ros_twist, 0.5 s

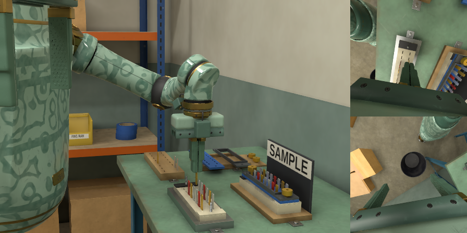R 341 -483 337, 0 0 -100, 0 100 0, 110. L 440 103 85, -1 1 -100, 92 39 0, 0. Base. Camera 528 -878 384, -14 97 -18, 99 14 1

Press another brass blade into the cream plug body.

right_twist: {linear: {x: 0.000, y: 0.000, z: 0.000}, angular: {x: 0.00, y: 0.00, z: 0.00}}
right_gripper: {position: 0.110}
left_twist: {linear: {x: 0.000, y: -0.001, z: -0.017}, angular: {x: 0.00, y: 0.00, z: 0.00}}
left_gripper: {position: 0.000}
cmd_vel: {linear: {x: 0.000, y: 0.000}, angular: {z: 0.000}}
